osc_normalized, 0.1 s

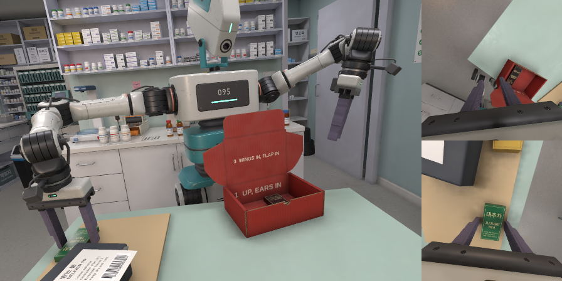R 344 -499 886, -13 4 -99, -29 -96 0, 72. L 425 228 1061, -11 -20 -97, 56 -82 11, 46. Base. Camera 938 -318 1242, -92 29 -24, 32 94 -9

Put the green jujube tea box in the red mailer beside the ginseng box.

[0.000, 0.000, 0.000, 0.000, 0.004, -0.002, -0.06, 0.000, 0.000, 0.000, 0.000, 0.000, 0.000, 0.28, 0.000, 0.000, 0.000]
